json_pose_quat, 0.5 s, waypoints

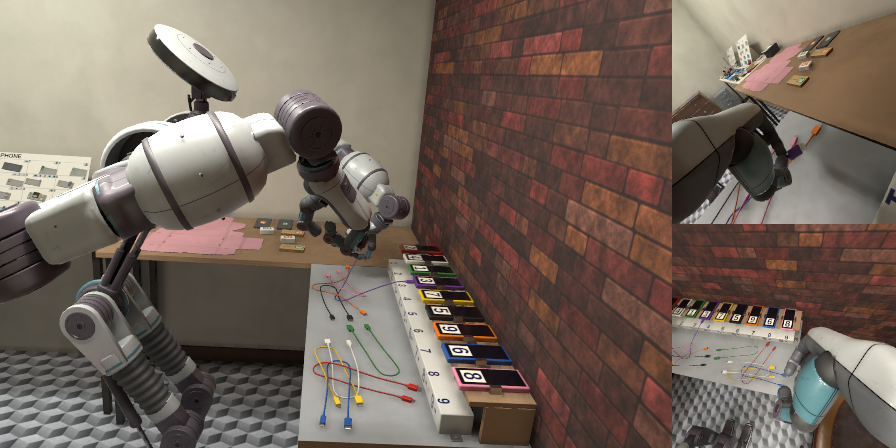R 452 -488 417, -34 50 -80, 90 -7 -42, 9, tips 24 37 133, 26 79 135, 8 54 93. L 596 358 76, -3 1 -100, 89 -45 -3, 0, tips 24 -49 134, 28 -66 135, 8 -54 80. Base. Camera 435 -1366 707, 4 96 -28, 100 -2 6
{"right": {"position": [0.452, -0.488, 0.417], "rotation": [0.314, -0.731, -0.605, -0.030], "gripper": 0.009, "thumb": [0.024, 0.037, 0.133], "index": [0.026, 0.079, 0.135], "middle": [0.008, 0.054, 0.093]}, "left": {"position": [0.596, 0.358, 0.076], "rotation": [0.014, -0.853, -0.522, 0.010], "gripper": 0.000, "thumb": [0.024, -0.049, 0.134], "index": [0.028, -0.066, 0.135], "middle": [0.008, -0.054, 0.080]}, "base": [0.000, 0.000, 0.000]}

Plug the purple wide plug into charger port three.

{"right": {"index": [0.026, 0.080, 0.135]}, "left": {"position": [0.596, 0.306, 0.106], "rotation": [0.026, -0.933, -0.358, 0.024], "thumb": [0.028, -0.073, 0.118], "index": [0.033, -0.045, 0.120], "middle": [0.008, -0.056, 0.078]}}
